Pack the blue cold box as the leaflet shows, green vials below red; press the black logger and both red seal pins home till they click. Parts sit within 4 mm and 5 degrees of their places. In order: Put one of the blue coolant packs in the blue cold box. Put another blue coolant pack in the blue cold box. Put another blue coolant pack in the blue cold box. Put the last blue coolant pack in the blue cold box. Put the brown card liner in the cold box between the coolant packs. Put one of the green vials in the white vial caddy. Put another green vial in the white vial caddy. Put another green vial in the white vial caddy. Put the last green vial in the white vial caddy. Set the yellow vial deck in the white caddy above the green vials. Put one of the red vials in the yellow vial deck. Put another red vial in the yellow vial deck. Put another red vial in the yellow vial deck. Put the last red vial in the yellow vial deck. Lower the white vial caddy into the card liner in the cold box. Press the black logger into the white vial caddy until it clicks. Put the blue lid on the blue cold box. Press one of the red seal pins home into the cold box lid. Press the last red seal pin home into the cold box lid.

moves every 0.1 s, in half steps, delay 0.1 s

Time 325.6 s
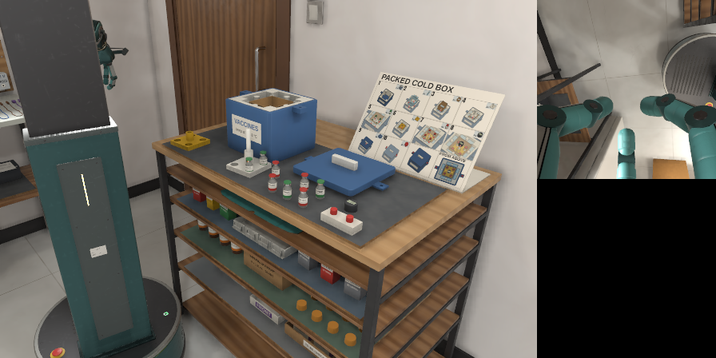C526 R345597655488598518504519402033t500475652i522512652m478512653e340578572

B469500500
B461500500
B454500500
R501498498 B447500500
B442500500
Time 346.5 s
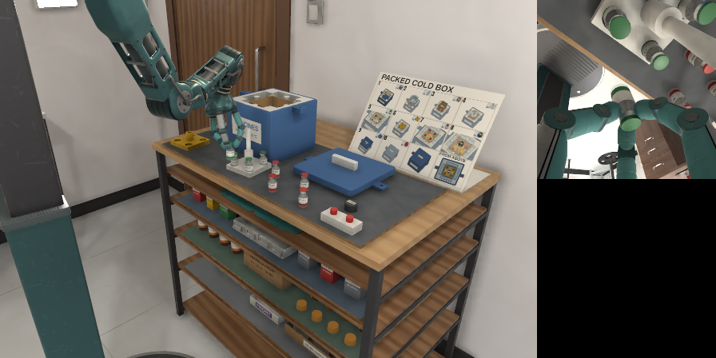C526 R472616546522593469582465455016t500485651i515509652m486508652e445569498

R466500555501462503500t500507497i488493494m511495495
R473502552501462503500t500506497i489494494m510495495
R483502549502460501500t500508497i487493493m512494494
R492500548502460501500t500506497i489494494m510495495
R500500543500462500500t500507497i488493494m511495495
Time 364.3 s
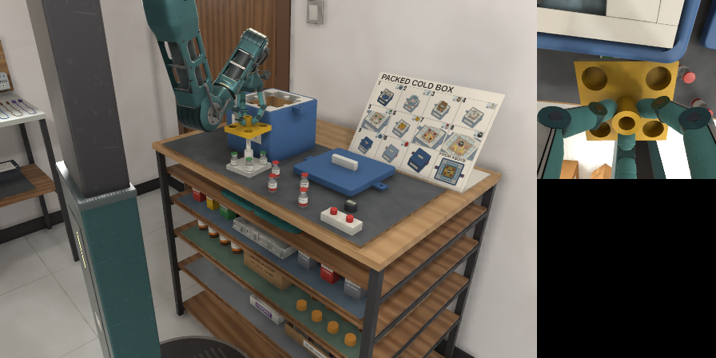C526 R486602563499600499534500406021t500481652i517510652m484509653e462576498

R499544497
R500542500
R500542500
R500538500t500509496i488493494m512492494
R500532500t500508496i489494494m511493494
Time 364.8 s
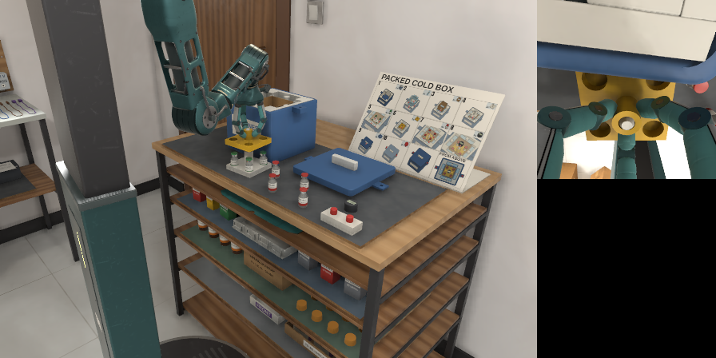C526 R486613562499600499534499406021t500481652i517510652m484509653e460577494

R500524500m511493494
R498516499m511493494
R498508499
R500504500
hold
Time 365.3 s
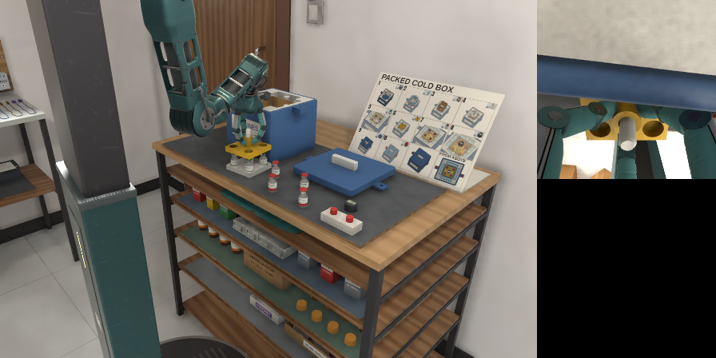C526 R486618562499600499534500406021t500480651i517510652m484509653e459577492

hold
Rt500506498i492495496m508494496
R500498500t500502499i497498499m503498499
Rt500499500i501500500m499500500
Rt500499500m499501500
Rt500498500i501501500m499501500
R500498500t500498500i502501500m498501500
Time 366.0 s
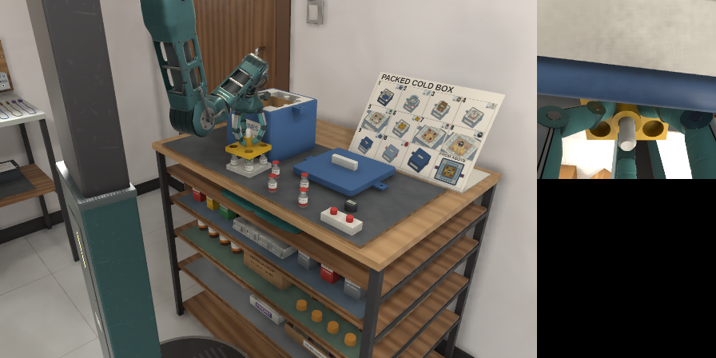C526 R486618562499600499534500406025t500479652i519511652m483510653e459577492

R500488500t500495500i504502500m495503500
R500476500t500496500m494503499
R502458501
R507442498502502501500
R522434487504506500500
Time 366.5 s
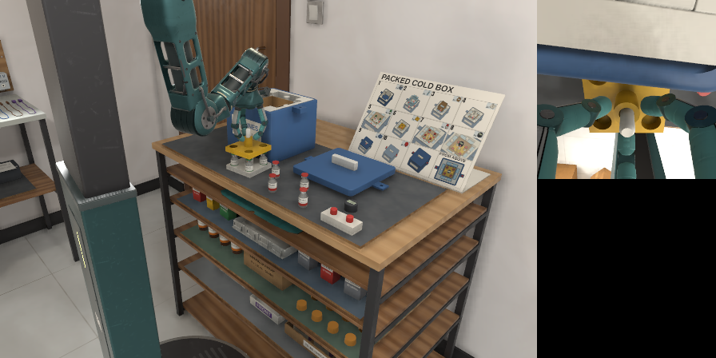C526 R486613562499600499534500406035t500474652i522513652m478513652e459577493

R536440469504510500500
R545474445502514501500
R551514430500516500500i501500500
R552548432498516499500
R549564446496514499500
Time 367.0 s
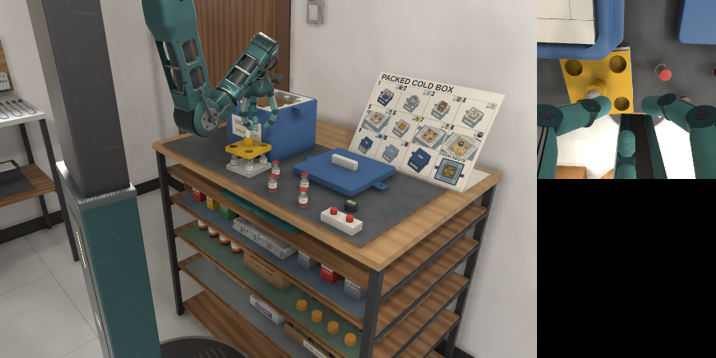C526 R496604552499600503524503403036t500474652i523513652m477513652e461577491

R546566471496514499500
R542558493496512499500
R531542503496508499500
R519524505499504497500
R508510501501502498500
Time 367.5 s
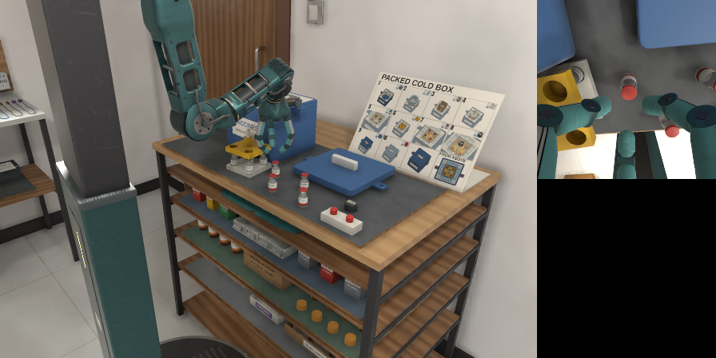C526 R507619545499600500513500401036t500474652i523513652m477513652e460578488

hold
R498500499
hold
hold
hold
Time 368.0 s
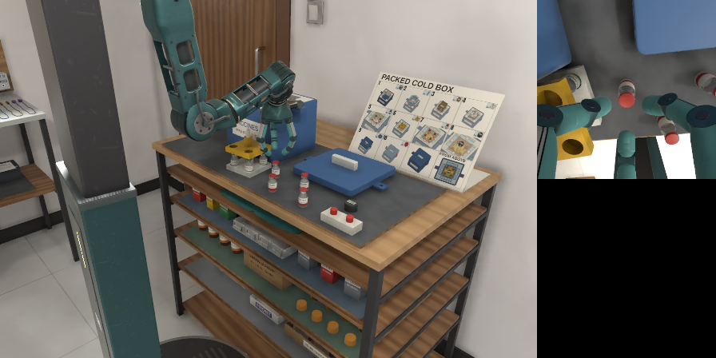C526 R508620546500600500513500401036t500474652i523513652m477513652e460578488

R502500501
hold
hold
hold
R500512500i499499500
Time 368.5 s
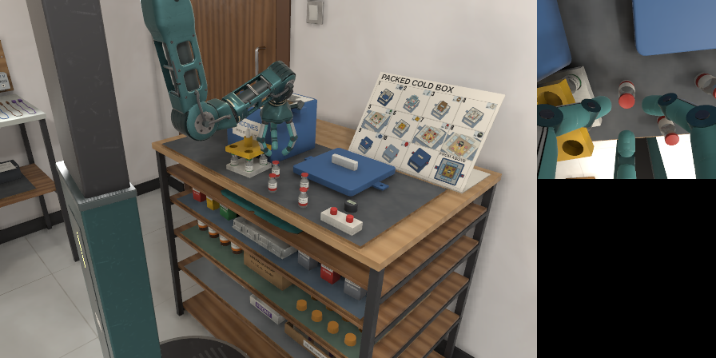C526 R508620546500600500513500401036t500474652i523513652m477513652e460578488

R498524499t500503499i494497498m505497498
R498534499t500501500i498499500m501499500
R498538499t500502500i497498499m503498499
R500534500t500506498i492495497m508496497
R500528500t500500501i499499500m501500500
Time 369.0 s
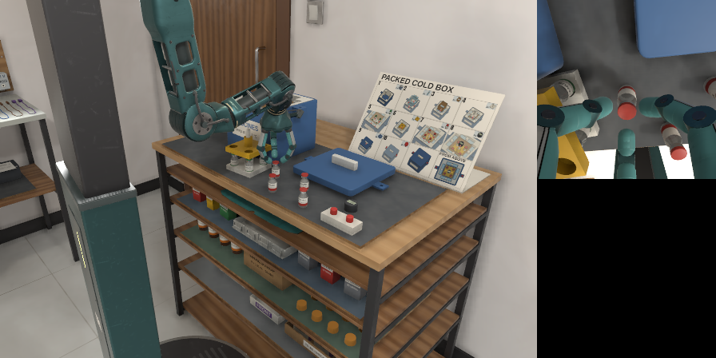C526 R508628546500600500513500401030t500476652i520511652m479512651e459578487

R500518500t500504499i495497498m505497499
R500510500t500497502i506503503m495503503
Ri505503502m496502502
hold
hold
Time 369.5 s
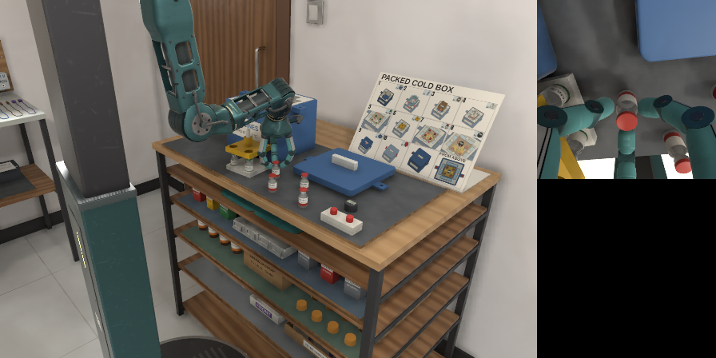C526 R508631546500600500513500401030t500476652i520511652m480512652e459578487

Rt500505500i496498500m504498500
hold
Rt500506500
Rt500506500i495497500m504498500
Rt500505500m504498500
